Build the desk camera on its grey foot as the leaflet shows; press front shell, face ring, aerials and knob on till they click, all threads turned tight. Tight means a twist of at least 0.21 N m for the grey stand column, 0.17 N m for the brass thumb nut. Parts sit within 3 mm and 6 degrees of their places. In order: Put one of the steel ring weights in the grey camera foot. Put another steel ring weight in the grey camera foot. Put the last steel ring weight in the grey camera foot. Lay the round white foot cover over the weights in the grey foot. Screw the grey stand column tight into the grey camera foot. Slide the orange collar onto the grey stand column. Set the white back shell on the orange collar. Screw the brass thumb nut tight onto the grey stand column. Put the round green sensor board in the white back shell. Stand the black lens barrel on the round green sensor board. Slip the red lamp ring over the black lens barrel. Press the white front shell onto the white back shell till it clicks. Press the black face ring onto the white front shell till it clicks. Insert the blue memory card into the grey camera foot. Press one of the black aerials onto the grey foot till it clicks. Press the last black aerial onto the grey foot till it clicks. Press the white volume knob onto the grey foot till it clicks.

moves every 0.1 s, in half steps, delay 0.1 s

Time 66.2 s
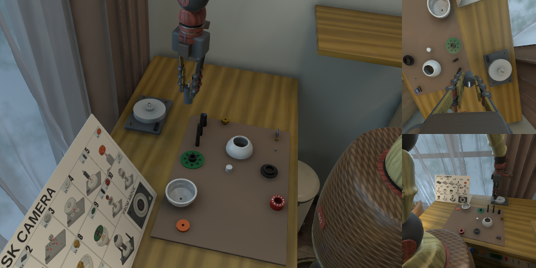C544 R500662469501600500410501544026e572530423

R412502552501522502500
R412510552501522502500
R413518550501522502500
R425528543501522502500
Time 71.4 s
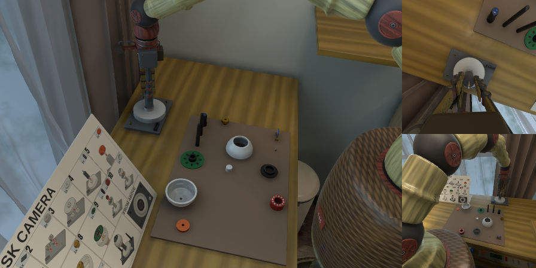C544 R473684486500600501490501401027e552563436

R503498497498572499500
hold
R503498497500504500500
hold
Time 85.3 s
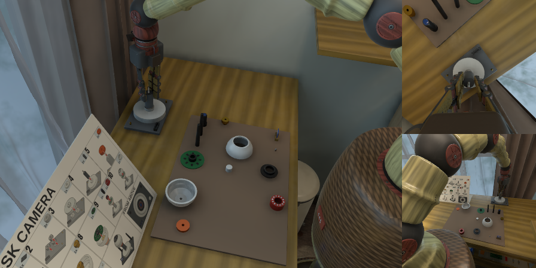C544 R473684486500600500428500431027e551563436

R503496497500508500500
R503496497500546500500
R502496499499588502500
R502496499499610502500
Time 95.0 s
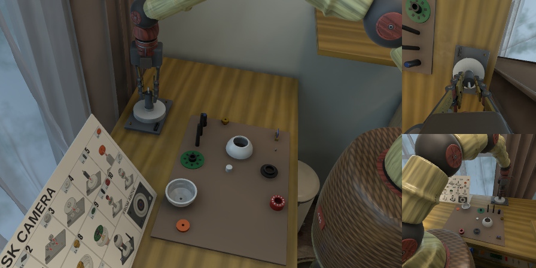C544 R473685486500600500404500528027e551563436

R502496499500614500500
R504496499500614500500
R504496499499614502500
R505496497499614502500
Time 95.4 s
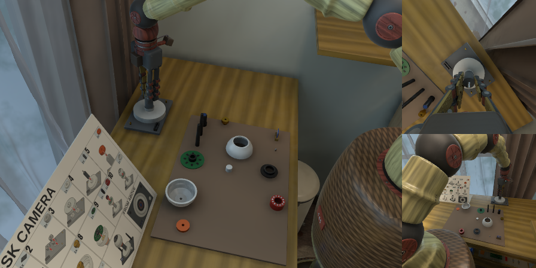C544 R473685486500600500446500584027e551563436

R505496497500614500500
R505496497498614499500
R505496497498614499500
R505496497498614499500
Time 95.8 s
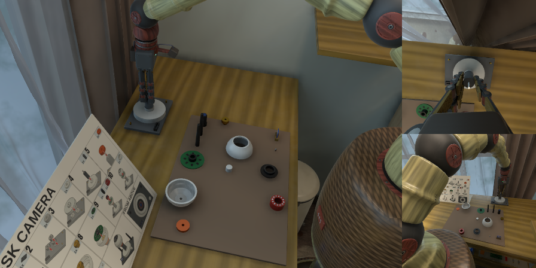C544 R473685486500600500536500593027e551563436

R506496495498614499500
R506496495500614500500
R506496495500614500500
R506496495500614500500
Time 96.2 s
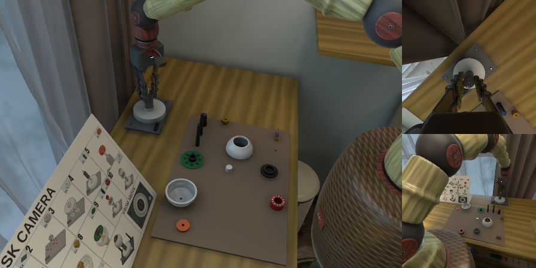C544 R473685486500600501593500536027e551563436

R504496495498614501500
R504496495498614501500
R504496495498614501500
R504496495500612500500
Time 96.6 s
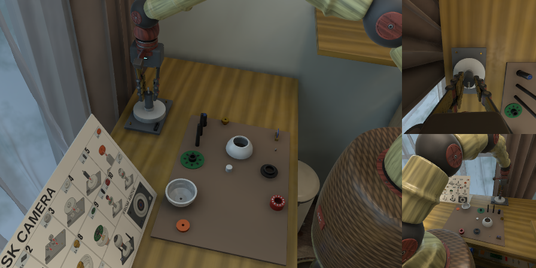C544 R473685486500600500594500465027e552563436

R504496495500612500500
R504496495500614500500
R504496495498614499500
R502496494498614501500
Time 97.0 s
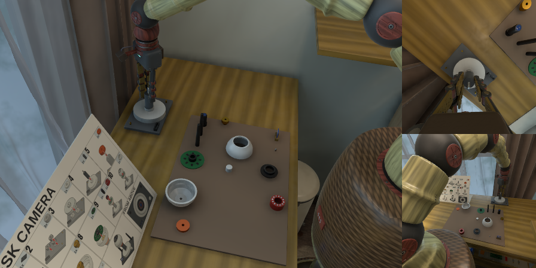C544 R473685486500600500538500408027e551563436

R501496496499614502500
R501496496500590500500
R501496496498546499500
hold
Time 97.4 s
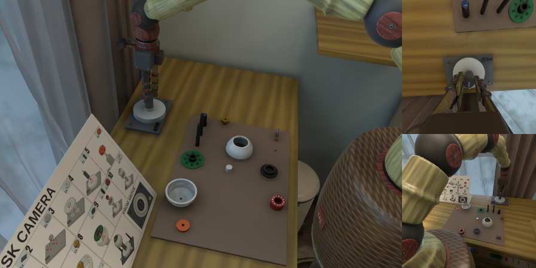C544 R473685486500600500468500405027e551563436

hold
R503496497500500500510
hold
hold
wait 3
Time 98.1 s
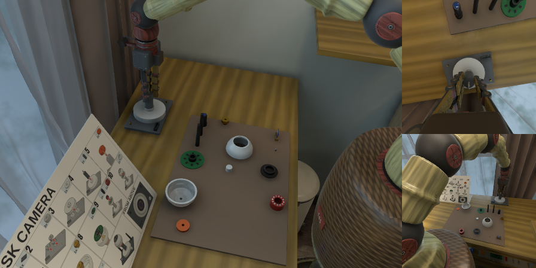C544 R473685486500600500468500405027e551563436

hold
hold
hold
hold
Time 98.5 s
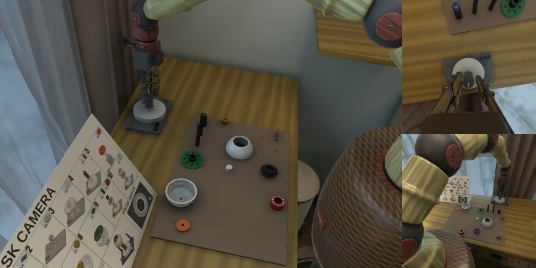C544 R473685485500600500468500405037e551563436

R502496499500492500500
R503496497500452500500
R503494497502410501500
R503494497502388501500
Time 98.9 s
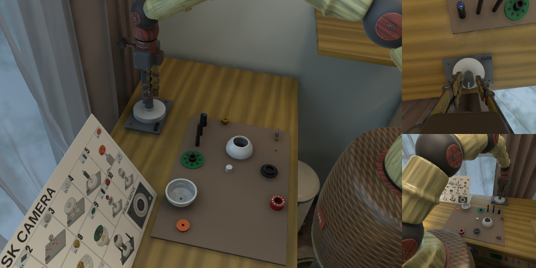C544 R473685485500600500500500400037e551563436

R502494499500384500500
R502496499500384500500
R502496499500384500500
R502496499500384500500
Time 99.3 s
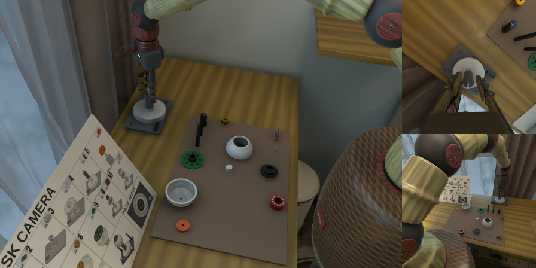C544 R473685485500600500567500426037e551563436

R502496499500384500500
R502496499502384501500
R502496499502384501500
R502496499500384500500
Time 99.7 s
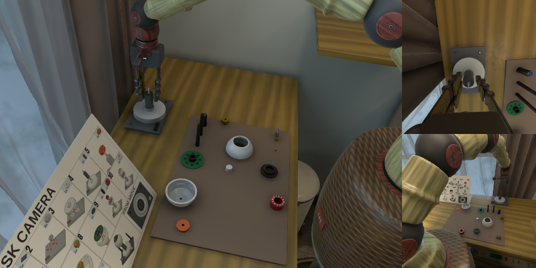C544 R473685486500600500600500502037e551563436

R502496499500386500500
R502496499500386500500
R501496498502384501500
R501496498502384501500
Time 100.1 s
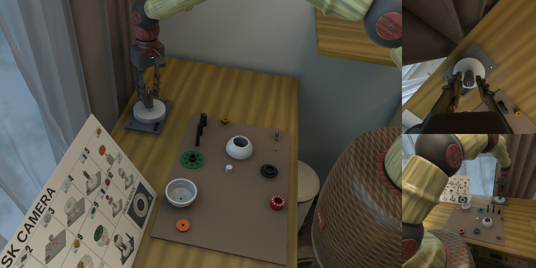C544 R473685486500600499566500575037e551563436

R502494499502384501500
R502494499502384501500
R502496499500384500500
R501496496501384498500
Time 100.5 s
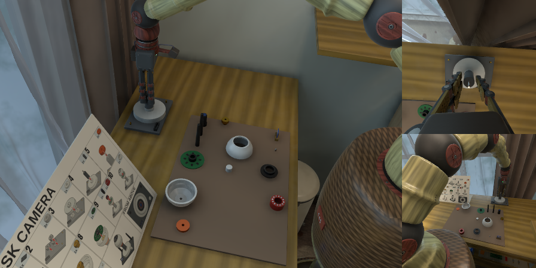C544 R473685486500600500477500597037e551563437

R501496496502384501500
R501496496502384501500
R503496497502384501500
R502494499500384500500
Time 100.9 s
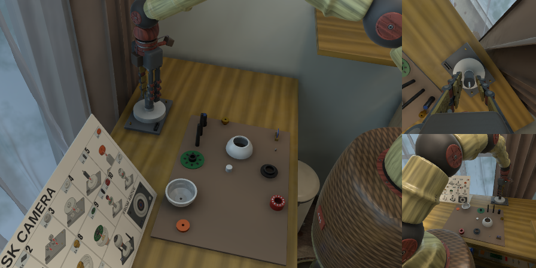C544 R473685486500600500417500556037e551563436

R502496499500392500500
R502496499500432500500
R503496497502474501500
hold
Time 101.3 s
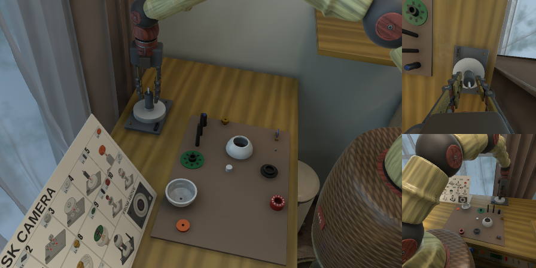C544 R473685486500600500400500497037e551563436

hold
R501496498500500500483
hold
hold
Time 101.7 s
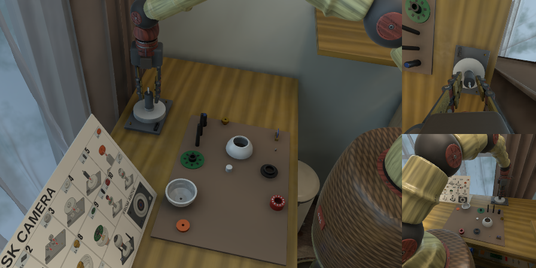C544 R473685486500600500400500497037e551564436

hold
hold
hold
hold
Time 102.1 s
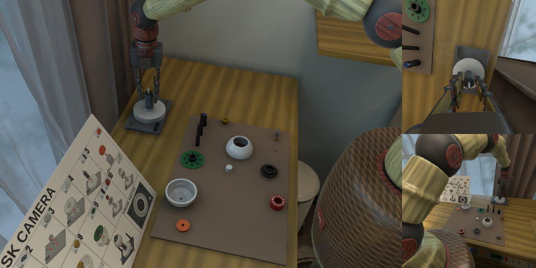C544 R473685486500600500400500497027e551564436

hold
R502496499500500500491
hold
R502496499500508500500
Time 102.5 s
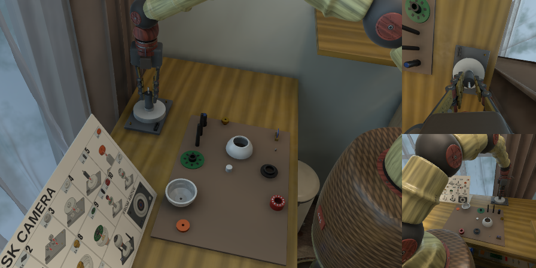C544 R473685486500600500400500497026e551564436

R502496499500544500500
R502496499500584500500
R502496499500606500500
R502496499499610502500
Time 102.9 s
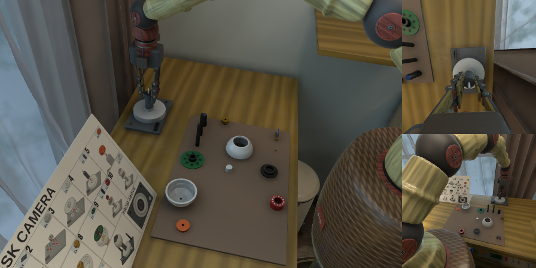C544 R473685486500600500407500537026e551564436

R502496499499610502500
R504496499499610502500
R505496497500610500500
R505496497500610500500
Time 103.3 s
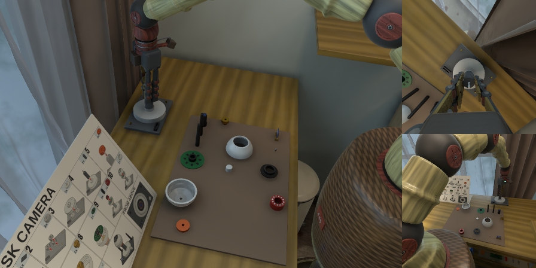C544 R473685486500600500471500596026e551564436

R505496497500610500500
R505496497500608500500
R505496497500608500500
R506496495498610501500
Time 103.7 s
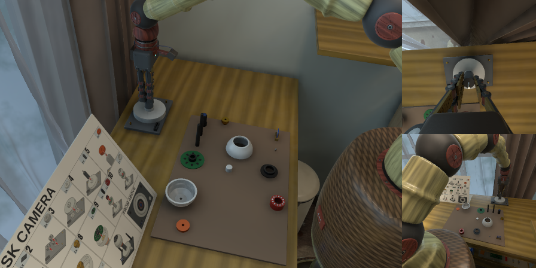C544 R473685486500600500539500592026e551564436

R506496495498610501500
R506496495498606499500
R506496495498580499500
R506496495500554500500
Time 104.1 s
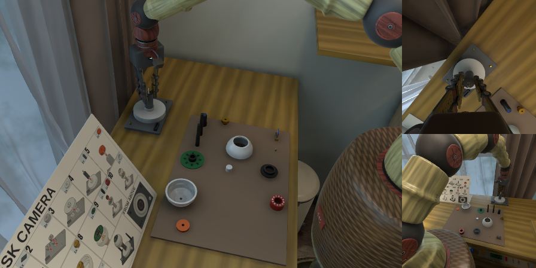C544 R473685486500600500594500534026e551563436

R504496495500542500500
R504496495500538500500
R504496495498538499500
R504496495498538501500
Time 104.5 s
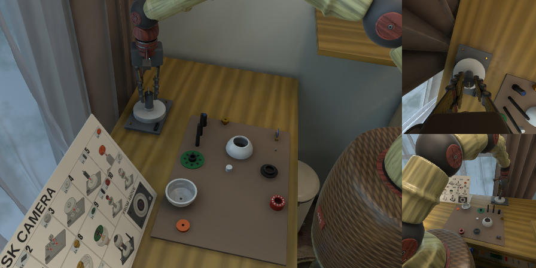C544 R473685486500600500600500505026e551564436

R504496495499538502500
R504496495500536500500
R504496495500536500500
R504496495500538500500
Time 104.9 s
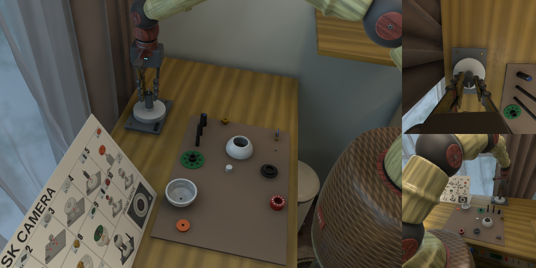C544 R473685486500600500598500482026e551563436

R504494495500538500500
R504494495499538502500
R504494495498538501500
R504494495498538499500
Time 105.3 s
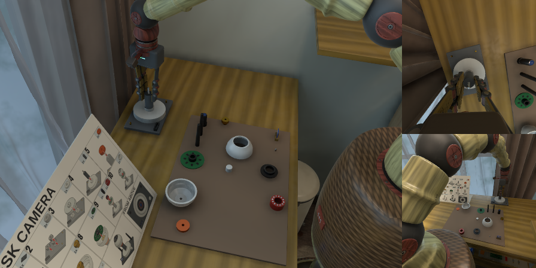C544 R473685486500600501590500456026e551563436

R504494495500530500500
R504494495500520500500
R503496497500492500500
hold
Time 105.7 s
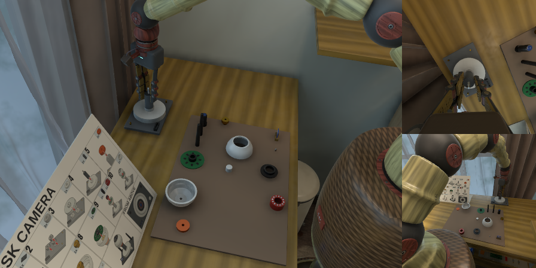C544 R473685486500600500582500443026e551563436

hold
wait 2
R503496497500498500512
hold
hold
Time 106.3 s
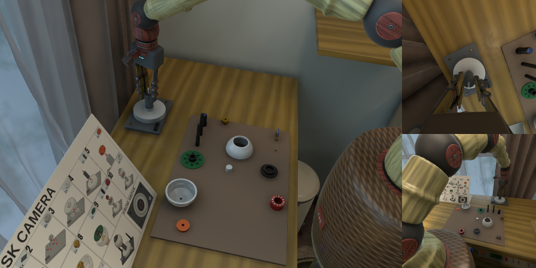C544 R473685486500600500584500445026e551563436

hold
hold
hold
hold
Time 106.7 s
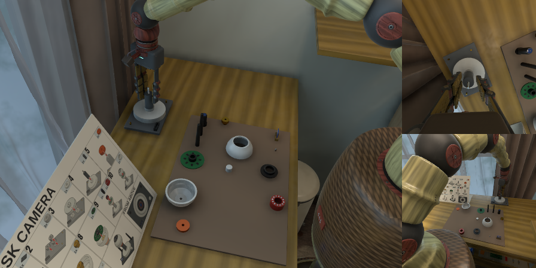C544 R473685486500600500584500446038e551563436

hold
R502476499
R502454499
R502428499
R507422492500498500510
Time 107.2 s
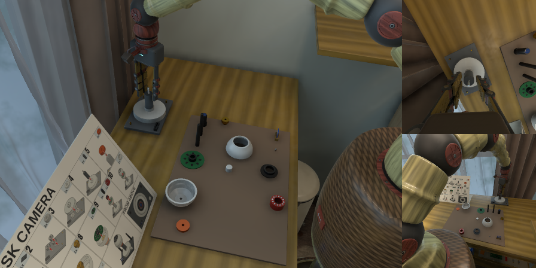C544 R473678486500600500584500446038e553559435

R510428474500490500500
R517444449498480499500
R527460420499470498500
R532470403501464498500
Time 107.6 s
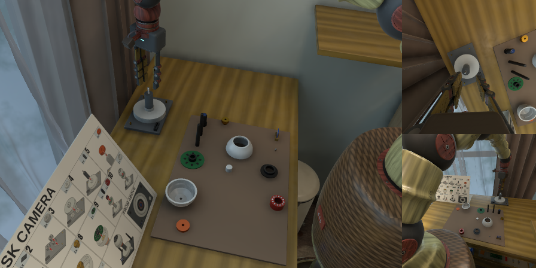C544 R475667479499600500589500454040e557546429

R538480392501462498500
R538488392500462500500
R538494392498460499500
R536498392498460499500
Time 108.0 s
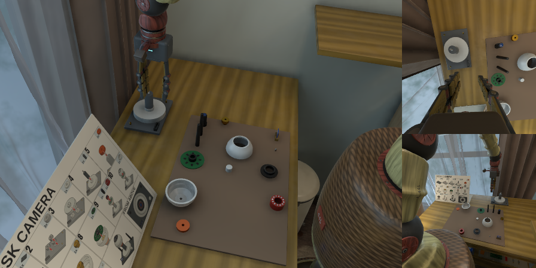C544 R483664454499600501599501485048e563534417

R536500392498462499500
R536504392499462498500
R538508392499462498500
R538510392500460500500
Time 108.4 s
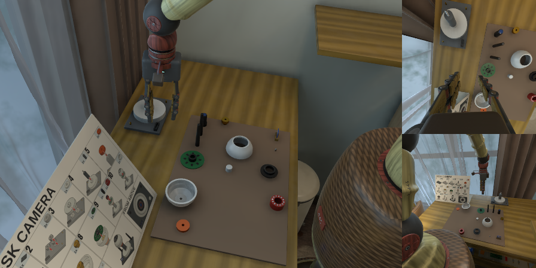C544 R491665431500600500599500513048e567527406

R537514394500460500500
R535518394498462499500
R534522395498462499500
R534526395498462499500
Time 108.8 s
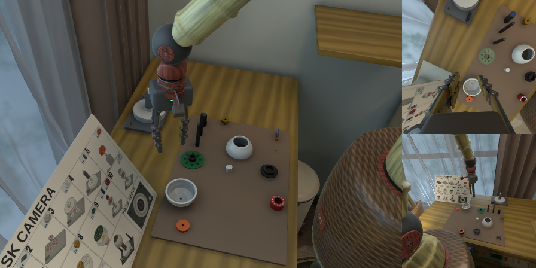C544 R497669412500600501593500537048e570524395

R536532398498462499500
R535540402498462499500
R531550407498460499500
R528560417498462499500
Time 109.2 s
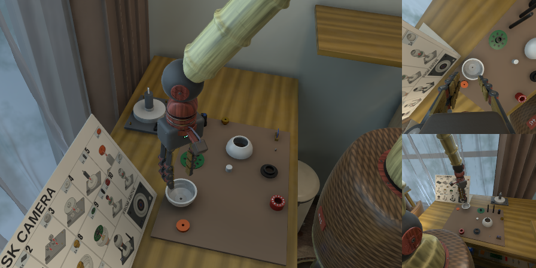C544 R504678388500600501576500565048e569525385

R522568438498466499500
R516568461498472499500
R509558482498482501500
R503538497
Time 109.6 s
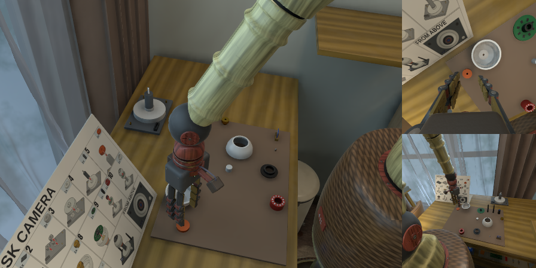C544 R507691378501600501562499578048e563533380

R501518502
hold
R502498501
hold
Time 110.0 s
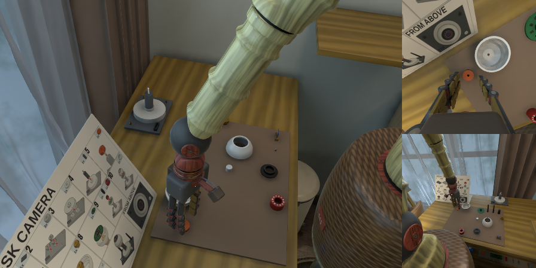C544 R507695378500600500561500579048e561535380

hold
hold
R501496504
R500498506
hold
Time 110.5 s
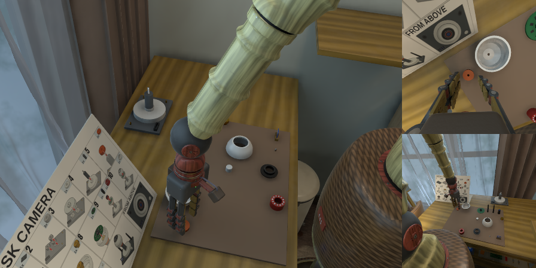C544 R507695378500600500561500579048e561535380

hold
hold
R500508500
R498520501
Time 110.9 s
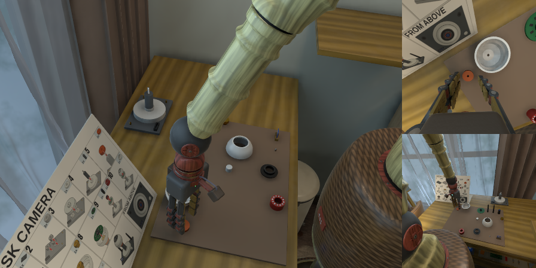C544 R507697378500600500561500579048e561536380

R498524501
R498518501
R502510501
hold
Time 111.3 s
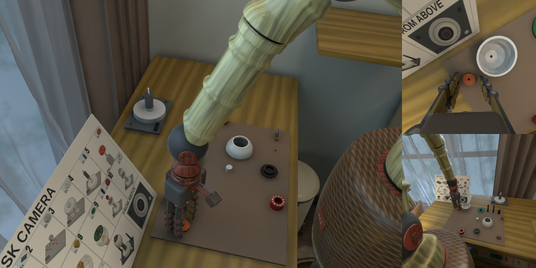C544 R506701378500600500561500579048e558539380

R501496502500500500500
R503496503500500500472
hold
hold
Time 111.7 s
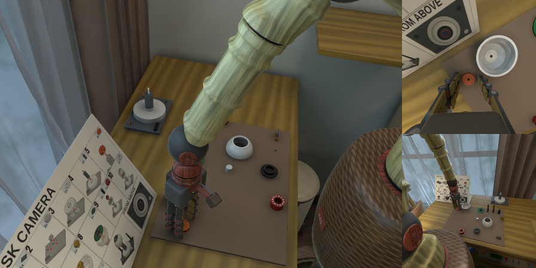C544 R507701378500600500561500579047e558539380

hold
hold
hold
hold
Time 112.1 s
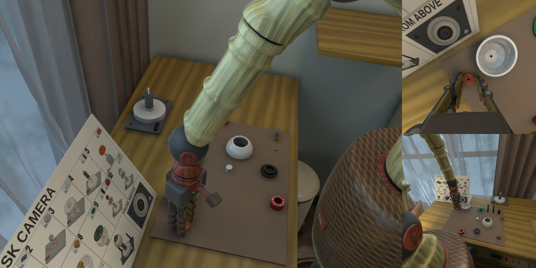C544 R507701378500600500561500579032e558539380

hold
hold
hold
R502476501
